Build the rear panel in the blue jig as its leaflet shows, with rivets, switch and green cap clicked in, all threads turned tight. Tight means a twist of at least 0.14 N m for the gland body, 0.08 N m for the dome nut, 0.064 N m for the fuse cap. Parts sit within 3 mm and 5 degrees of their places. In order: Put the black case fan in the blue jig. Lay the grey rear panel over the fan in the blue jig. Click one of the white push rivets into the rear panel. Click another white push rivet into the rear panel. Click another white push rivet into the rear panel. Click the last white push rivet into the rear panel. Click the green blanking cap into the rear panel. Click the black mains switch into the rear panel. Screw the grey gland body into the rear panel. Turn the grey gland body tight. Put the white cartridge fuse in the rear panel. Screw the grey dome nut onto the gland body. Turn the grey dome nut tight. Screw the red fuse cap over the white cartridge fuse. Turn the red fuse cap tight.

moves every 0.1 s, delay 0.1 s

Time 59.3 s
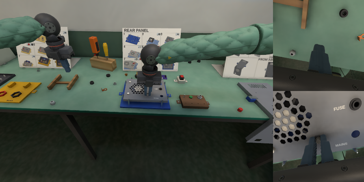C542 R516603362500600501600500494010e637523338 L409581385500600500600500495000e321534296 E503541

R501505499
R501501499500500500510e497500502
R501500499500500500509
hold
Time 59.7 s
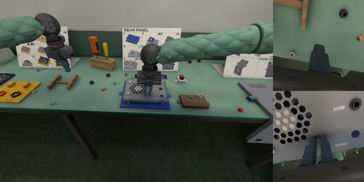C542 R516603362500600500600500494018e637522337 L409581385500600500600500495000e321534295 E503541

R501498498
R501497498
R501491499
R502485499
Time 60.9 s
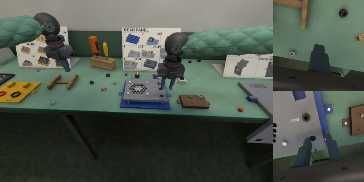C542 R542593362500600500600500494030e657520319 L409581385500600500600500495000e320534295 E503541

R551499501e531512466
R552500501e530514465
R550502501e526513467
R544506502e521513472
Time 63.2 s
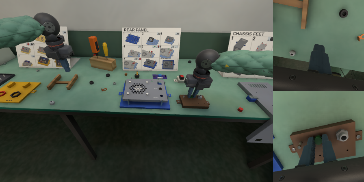C542 R576609364500600500600500494016e679535293 L409581385500600500600500495000e320534295 E503541

R494476503
R486472507e488484516
R476470512
R466475517
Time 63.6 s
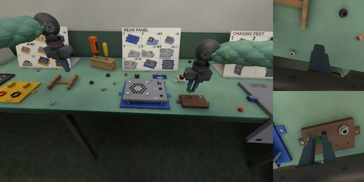C542 R570597367500600500600500494016e675528298 L409581385500600500600500495000e320534295 E503541

R459485521
R455493523e464490545
R453497524e460491546
R453498524e460494543
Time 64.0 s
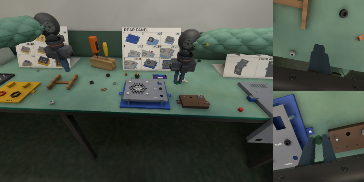C542 R554593376500600499600500494016e665524311 L409581385500600500600500495000e320534295 E503541

R453499523e457497542
R454501523e457499539
R456503522e458502536
R466508518e465506529
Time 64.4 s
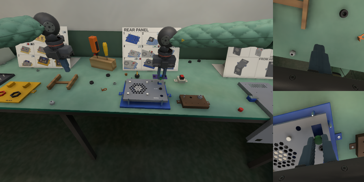C542 R534594386501600499600499494016e647521328 L409581385500600500600500495000e320534295 E503541

R478514511e477509520
R491513505
R498506500
hold
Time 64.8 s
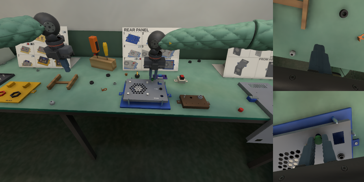C542 R525599391500600500600500494016e638523336 L409581384500600500600500495000e320534295 E503541

hold
hold
R501501500
R501503500
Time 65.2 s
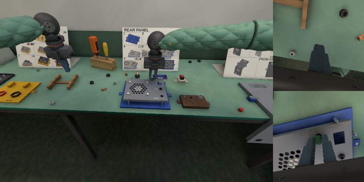C542 R525599391500600500600500494016e638523336 L409581384500600500600500495000e320534295 E503541

R501506499
R501508499
R501509499
R501509499
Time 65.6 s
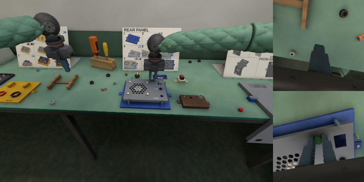C542 R525602391500600500600500494016e637525337 L409581384500600500600500495000e320534295 E503541

R501513499
R501516499
hold
R501515499
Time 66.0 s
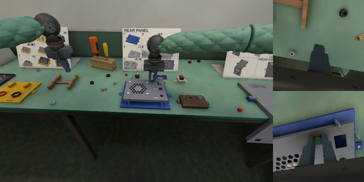C542 R525603392500600501600500494016e637526338 L409581385500600500600500495000e320534296 E503541

hold
hold
R501506499
R501500499500500500510
R501498499
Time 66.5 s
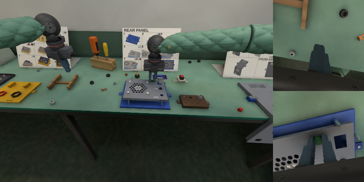C542 R525603392500600500600500494016e638526338 L409581385500600500600500495000e321534296 E503541

R501498499500500500500
hold
R500497498
R501491498e496497502
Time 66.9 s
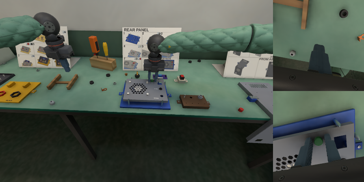C542 R525603391500600500600500494026e638526337 L409581384500600500600500495000e320534295 E503541

R502485499e498494500
R508482501e500493498
R516481504500500500503e505495495
R528484508
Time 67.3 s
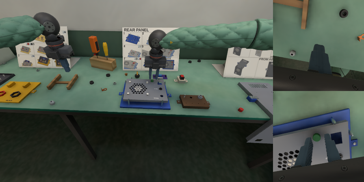C542 R528596392500600500600500495026e640522334 L409581384500600500600500495000e320534295 E503541

R538489512
R544494514
R546497514
R547499514e519506485
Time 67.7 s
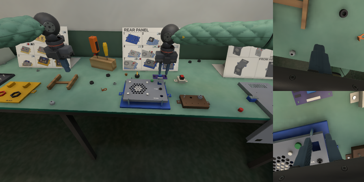C542 R543593397500600500600500494029e647523329 L409581384500600500600500495000e320534295 E503541

R547499514e518506485
R546499514e515506487
R545500514
R540505513
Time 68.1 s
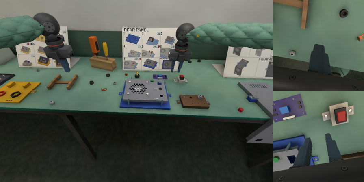C542 R563593404500600500600500494029e657525320 L409581384500600500600500495000e320534295 E503541

R534513510
R522517506
R512516503
R505508501501499500500
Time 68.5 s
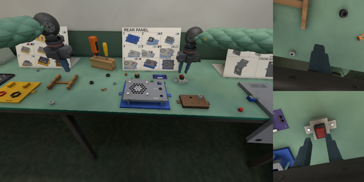C542 R575599408500600500600500495029e662529316 L409581385500600500600500495000e320534295 E503541

hold
R501499499500500500500
hold
R501500499
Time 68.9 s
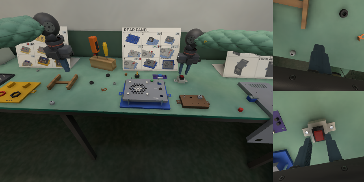C542 R576601408500600500600500495029e662530316 L409581384500600500600500495000e320534295 E503541

R501504499
R501509499
R501510499e496502505
R501508499500501500500e496502505
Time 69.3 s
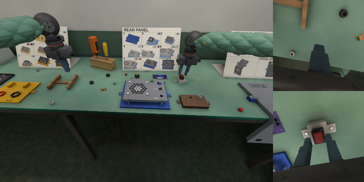C542 R576604408500600500600500495029e662531316 L409581384500600500600500495000e320534295 E503541

R501503499
R501501499
hold
R501499499500500500471
hold
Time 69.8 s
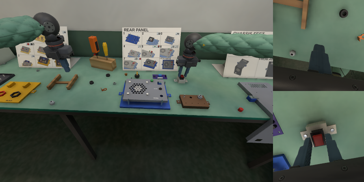C542 R576606408500600500600500494029e662531316 L409581384500600500600500495000e320534295 E503541

hold
R500499499
hold
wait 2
R501494499
